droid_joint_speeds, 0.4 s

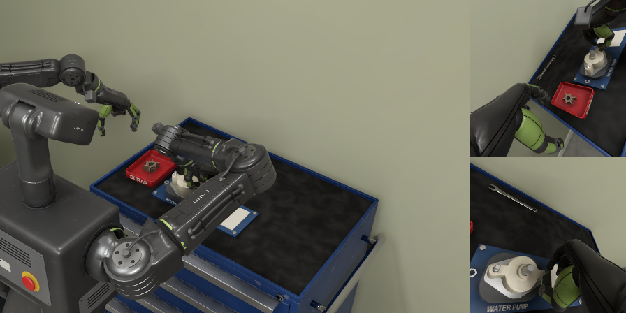R joints 109 17 -111 101 69 -83 111, 511 -49 1019, 0 0 -100, 91 -41 0, 2, tips 18 34 106, 18 58 108, 7 44 64, -10 41 57, -21 40 52. L joints 116 62 -106 109 95 -57 16, 493 229 1104, 0 -1 -100, -85 53 -1, 73, tips 15 -3 124, 24 -90 125, 7 -91 125, -10 -40 66, -22 -39 60. Torso joints 450. Base. Camera -595 -804 2111, 69 41 -59, 55 -84 6

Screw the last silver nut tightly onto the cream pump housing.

[-0.12, -0.41, 0.07, -0.67, 0.52, -0.72, 1.01, 1.00, -0.003, -0.018, 0.011, -0.003, 0.014, 0.010, 0.000, 0.000, 0.000, 0.000, 0.000, 0.000, 0.000, 0.000, 0.000, 0.01, -0.01, 0.00, 0.01, 0.00, -0.01, 0.01, 0.25, 0.000, 0.000, 0.000, 0.000, 0.000, 0.000, 0.000, 0.000, 0.000, 0.000, 0.000, 0.000, 0.000, 0.000, 0.000, -0.001, 0.000, 0.000, 0.000]
